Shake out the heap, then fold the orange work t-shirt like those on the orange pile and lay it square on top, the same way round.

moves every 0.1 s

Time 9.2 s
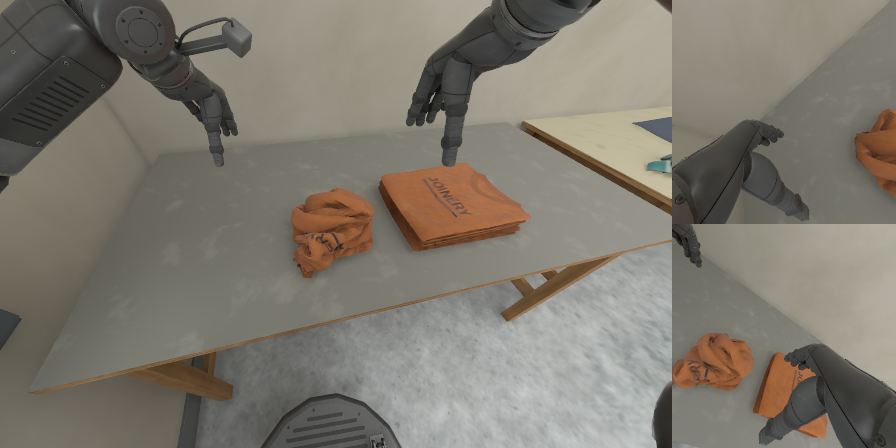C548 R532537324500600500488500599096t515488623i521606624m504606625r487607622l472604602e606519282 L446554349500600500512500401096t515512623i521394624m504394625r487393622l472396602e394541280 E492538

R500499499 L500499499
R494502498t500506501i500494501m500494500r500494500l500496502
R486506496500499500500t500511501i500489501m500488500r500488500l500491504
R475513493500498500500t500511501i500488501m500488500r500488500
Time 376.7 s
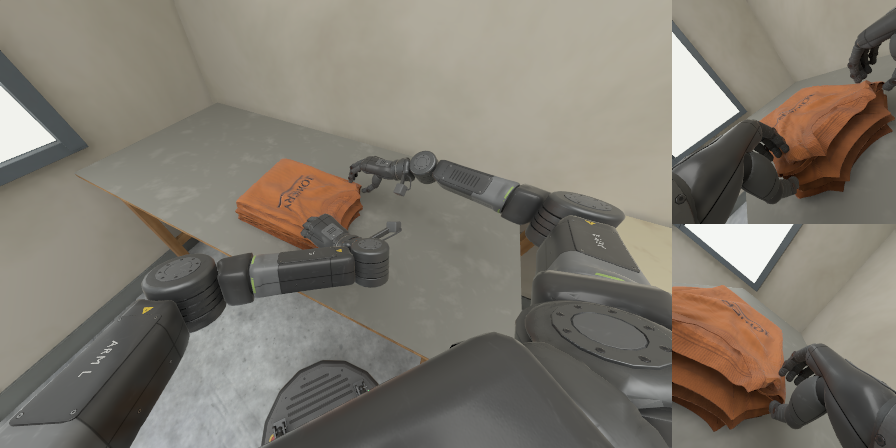C551 R520622390463590523424456548038t515520624i521574625m504574625r488574622l472576609e601574308 L493622337482591537562540432038t515480625i521427625m504427625r487426622l472424609e440587283 E478548

R512495493496502494500 L510496493494503492500
R512494494496502494500 L509495493494504492500
R511493494496502495500 L508492493495505493500
R510490494497503495500 L507490493495505494500
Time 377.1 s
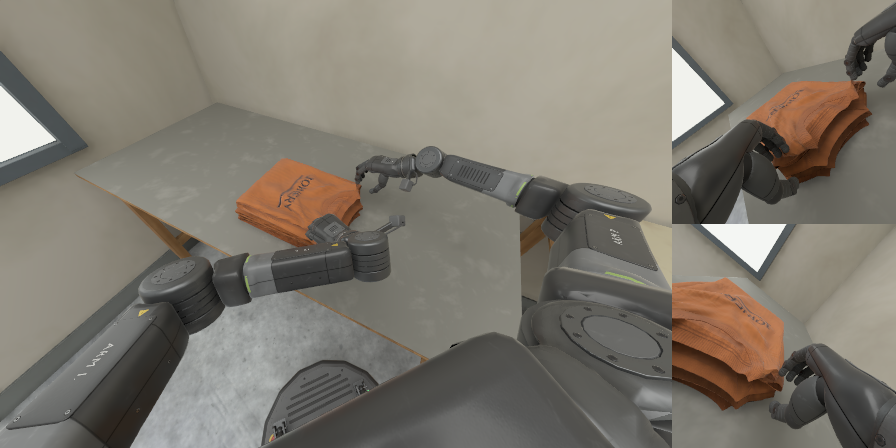C551 R525621388471594519422465552038t515520624i521574625m504574625r488574622l472576609e604568307 L497621334494595530562527426038t515480625i521427625m504427625r487426622l472424609e439588282 E478548

R509487495497503495500 L505488494496504495500e497494503
R508485497497503496500 L504486495496504495500e496490504
R506485497497502496500 L502485495496504495500e495488505
R506484497498502496500 L501485495497504496500e494488505
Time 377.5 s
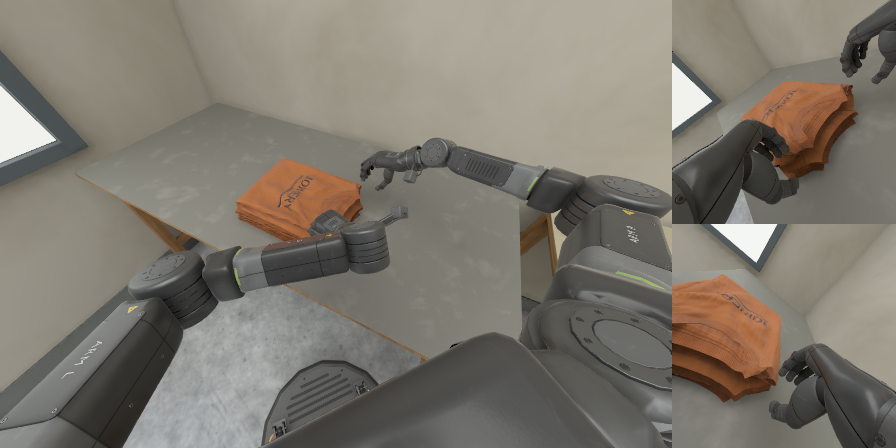C551 R529616387477596516422472557038t515520624i521574625m504574625r488574622l472576609e606564307 L500616332502597525559519421038t515480625i521427625m504427625r487426622l472424609e436585284 E478548

R504487497 L500487496497503497500e495488505
R503490498499501498500 L501490497498502498500e498489504
R501494499 L500494498e499493502
hold
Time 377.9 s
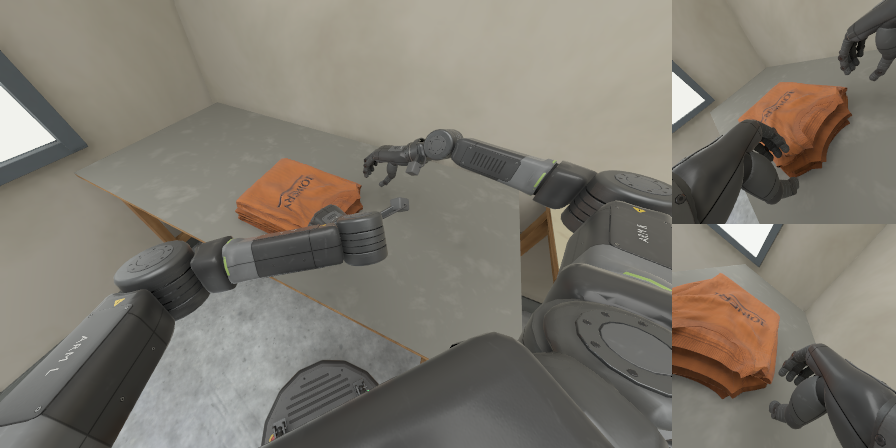C551 R531612386481597515422476558038t515520624i521574625m504574625r488574622l472576609e607562306 L500612331506597522557514419038t515480625i521427625m504427625r487426622l472424609e435581285 E478548

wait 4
R499498499
hold
hold
R502496496500501499500 L494496495500501500500e494492502
R506494493499502499500 L488492490500502500500e485484504
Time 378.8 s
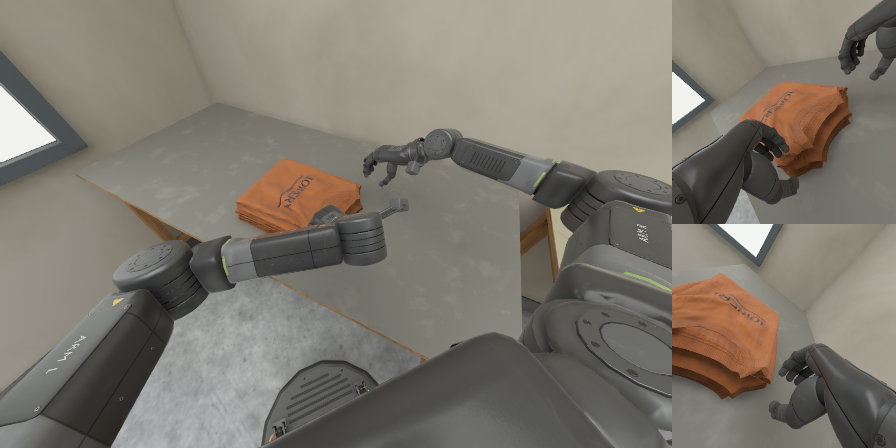C551 R531612386481597515422476558038t515520624i521574625m504574625r488574622l472576609e607561306 L499612331506597521556514419038t515480625i521427625m504427625r487426622l472424609e433580285 E478548

R511492489499502499500 L479487485499503501500e475475504
R513491487499503499500 L473485482499504501500e468469502
R514489486499503499500 L468484482499505501500e464463499
R514490486499504499500 L466487483499505501500e463462495
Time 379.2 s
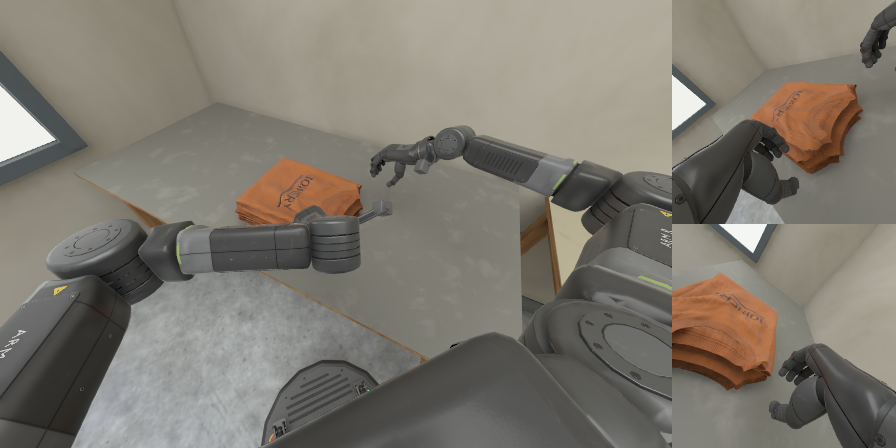C551 R536608382483598514425478562038t515520624i521574625m504574625r488574622l472576609e612559301 L489606325506598521552515416038t515480625i521427625m504427625r487426622l472424609e421568286 E478548

R513491487499504499500 L465491485498504502500e465463492
R512492487499504498500 L464494486498504502500e465471488
R510493488499503499500 L463496489498503502500e466483485
R508493489499503499500 L462497491499502502500e466491482
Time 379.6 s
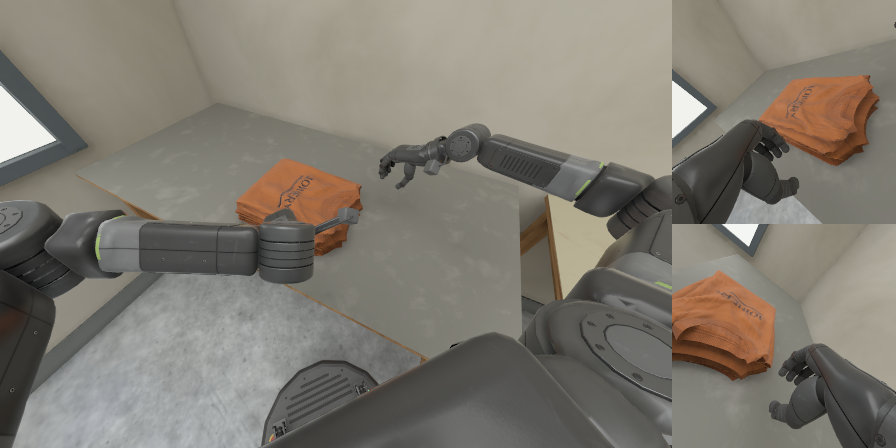C551 R541606377485598514428480566038t515520624i521574625m504574625r488574622l472576609e616556296 L475604319505598518547514413038t515480625i521427625m504427625r487426622l472424609e405556281 E478548

R507493490499504499500 L462497493499502502500
R506494490499504499500 L462497495499502503500
R506495489499503499500 L461498496499502503500
R507495489499503499500 L461499497499502502500
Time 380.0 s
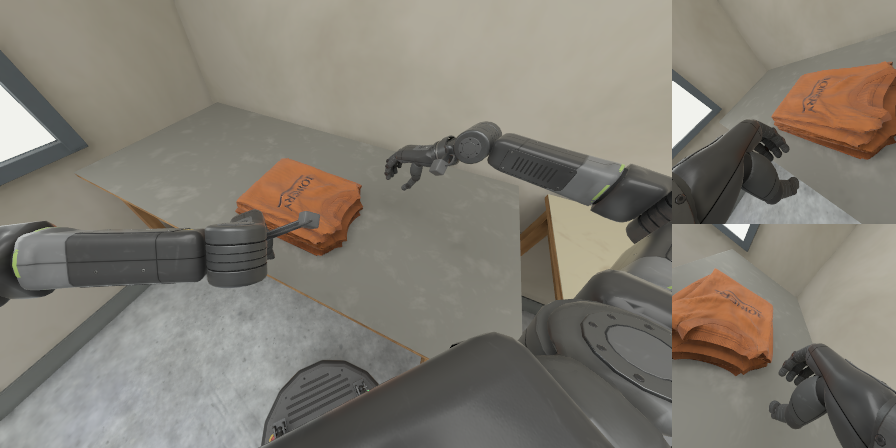C551 R545604373487598513431482570038t515520624i521574625m504574625r488574622l472576609e619555292 L459603317502599517544514411038t515480625i521427625m504427625r487426622l472424609e392554272 E478548

R507495489499504499500 L461499498499501502500e470493472
R508496488499504499500 L461500499499501503500e473494472
R508497487499504499500 L462501500498500503500e477502473
R508497486499505499500 L462504500498500503500e478505472
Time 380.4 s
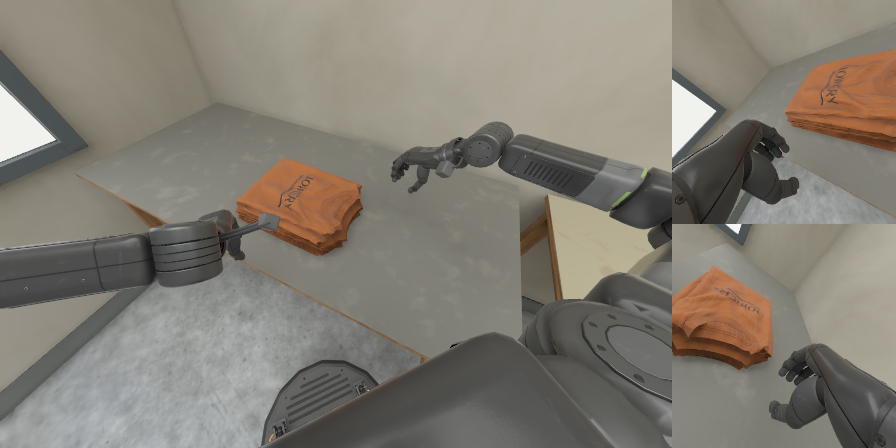C551 R548603369489599512435483574038t515520624i521574625m504574625r488574622l472576609e621553288 L444604317499599515542514410038t515480625i521427625m504427625r487426622l472424609e380553260 E478548

R508497486499505499500 L462506502499499503500
R507497486499505499500 L463506503499499503500
R506498489499503499500 L469505502
R504498491499502499500 L477504502499500501500
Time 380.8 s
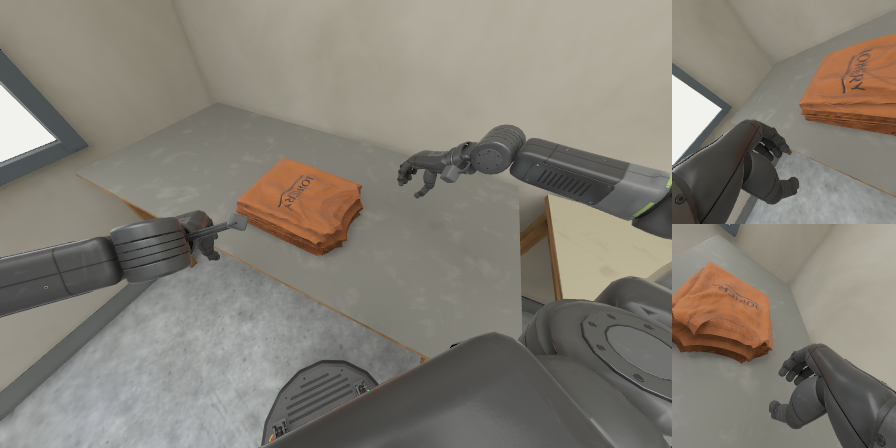C551 R551602364491599512439485578038t515520624i521574625m504574625r488574622l472576609e624551283 L430606319495599513542514410038t515480625i521427625m504427625r487426622l472424609e374554250 E478548

R502499495 L488503501500500501500
hold
hold
hold
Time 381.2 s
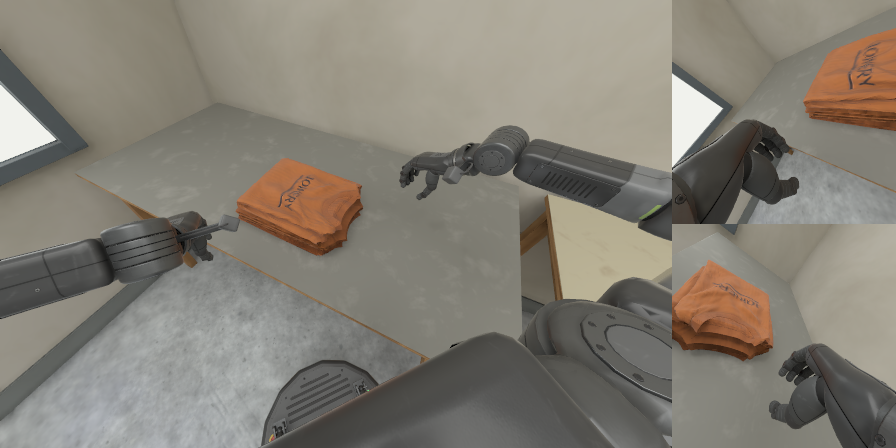C551 R552602363492599511440486579038t515520624i521574625m504574625r488574622l472576609e624551282 L427607319494599513542514410038t515480625i521427625m504427625r487426622l472424609e372555248 E478548

hold
L499499499
hold
L498500500
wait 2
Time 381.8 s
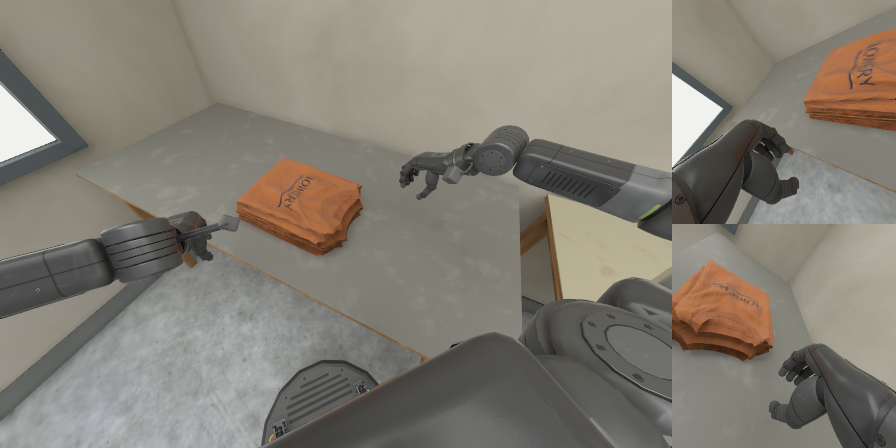C551 R552602363492599511440486579038t515520624i521574625m504574625r488574622l472576609e624551282 L426607319494599513542514410038t515480625i521427625m504427625r487426622l472424609e372555248 E478548

hold
hold
hold
hold
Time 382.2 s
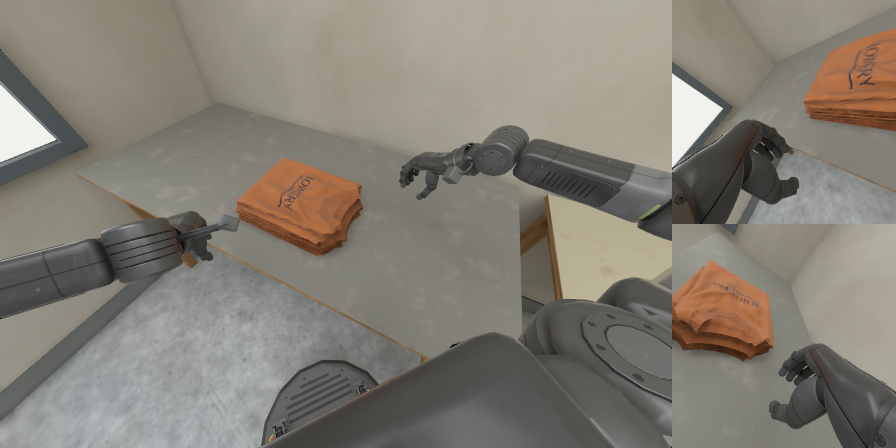C551 R552602363492599511440486579038t515520624i521574625m504574625r488574622l472576609e624551282 L426607319494599513542514410038t515480625i521427625m504427625r487426622l472424609e372555248 E478548

hold
hold
hold
hold
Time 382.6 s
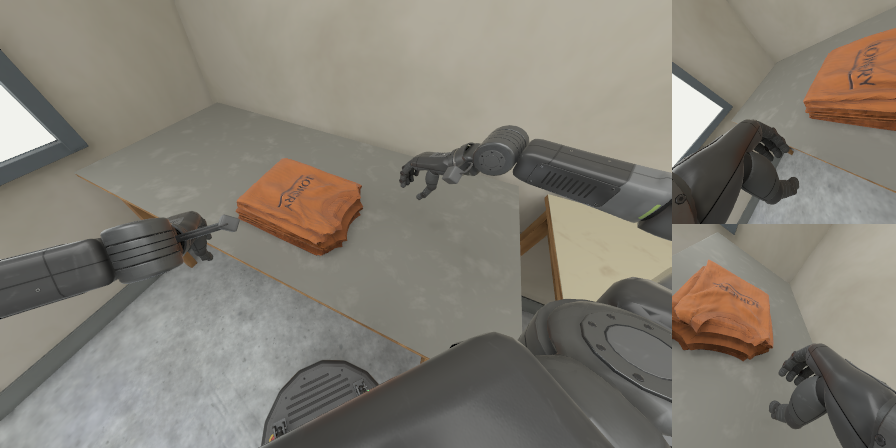C551 R552602363492599511440486579038t515520624i521574625m504574625r488574622l472576609e624551282 L426607319494599513542514410038t515480625i521427625m504427625r487426622l472424609e372555248 E478548

done
